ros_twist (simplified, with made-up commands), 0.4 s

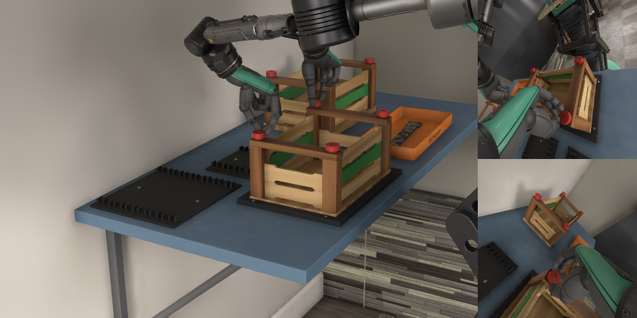R 521 -129 159, 0 1 -100, 21 -98 -1, 29, tips 12 24 124, 24 68 125, 5 68 124, -10 43 56, -22 41 51. L 520 112 159, 0 -2 -100, 74 67 -1, 0, tips 7 -44 120, 24 -61 126, 6 -57 125, -10 -41 64, -22 -39 58. Base. Camera -285 1435 667, 51 -79 -35, -84 -54 -3

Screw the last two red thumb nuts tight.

right_twist: {linear: {x: -0.001, y: -0.001, z: 0.034}, angular: {x: 0.00, y: -0.01, z: 1.23}}
right_gripper: {position: 0.046}
right_thumb: {thumb_x: 0.002, thumb_y: -0.003, thumb_z: 0.000}
right_index: {index_x: 0.000, index_y: 0.006, index_z: 0.002}
right_middle: {middle_x: 0.002, middle_y: 0.005, middle_z: 0.001}
right_ring: {ring_x: 0.000, ring_y: -0.001, ring_z: 0.009}
right_little: {little_x: -0.001, little_y: -0.002, little_z: 0.007}
left_twist: {linear: {x: 0.000, y: 0.000, z: 0.000}, angular: {x: 0.00, y: 0.00, z: 0.00}}
left_gripper: {position: 0.009}
left_thumb: {thumb_x: 0.000, thumb_y: 0.000, thumb_z: 0.000}
left_index: {index_x: 0.000, index_y: 0.000, index_z: 0.000}
left_middle: {middle_x: 0.000, middle_y: 0.000, middle_z: 0.000}
left_ring: {ring_x: 0.000, ring_y: 0.000, ring_z: 0.000}
left_little: {little_x: 0.000, little_y: 0.000, little_z: 0.000}
cmd_vel: {linear: {x: 0.000, y: 0.000}, angular: {z: 0.000}}
